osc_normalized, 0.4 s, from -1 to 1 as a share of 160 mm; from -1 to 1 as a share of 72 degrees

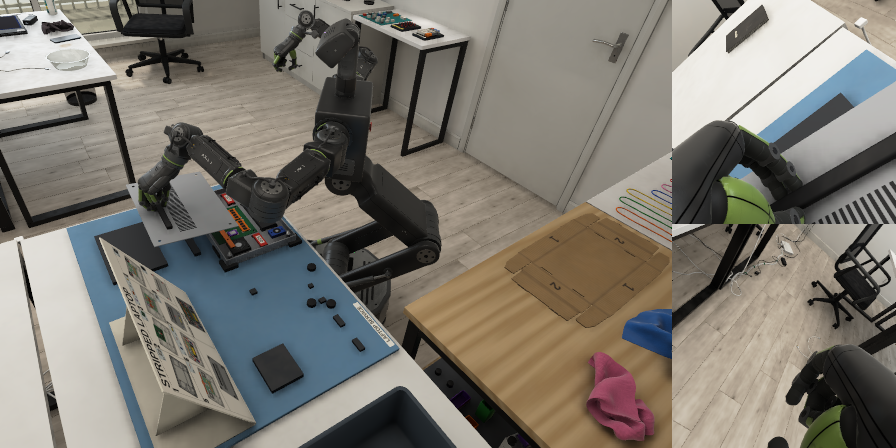R 304 -477 206, 0 0 -100, 76 64 0, 17, tips 17 24 107, 17 70 108, 7 43 74, -10 40 66, -21 39 59. L 495 421 146, 0 0 -100, -77 -63 0, 10, tips 15 -34 125, 24 -59 126, 7 -59 125, -10 -43 56, -22 -42 51. Base. Camera -47 1393 954, 3 -77 -64, -99 -10 7

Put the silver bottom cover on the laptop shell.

[0.006, 0.005, 0.000, -0.001, 0.002, 0.000, 0.63, 0.000, 0.000, 0.000, 0.000, 0.000, 0.000, 0.000, 0.000, 0.000, 0.000, 0.000, 0.000, 0.000, 0.000, 0.000, 0.005, 0.004, -0.006, 0.000, 0.000, 0.000, 1.00, 0.000, 0.000, 0.000, 0.000, 0.000, 0.000, 0.000, 0.000, 0.000, 0.000, 0.000, 0.000, 0.000, 0.000, 0.000, -0.096, -0.059, 0.072]
